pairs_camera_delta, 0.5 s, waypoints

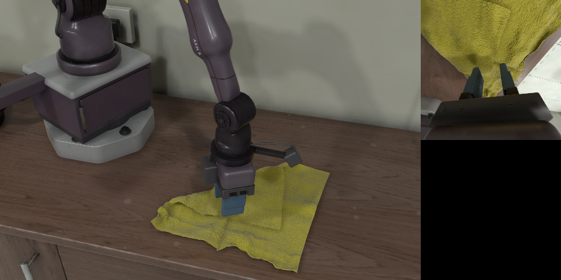R 33 103 750, -2 79 61, 24 59 -77, 35. Camera 1392, 2 -79 -61

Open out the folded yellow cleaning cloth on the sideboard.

position x=+59 y=+6 z=-1 rotation rx=-0.4 ry=+21.7 rz=+16.6 grip=+3
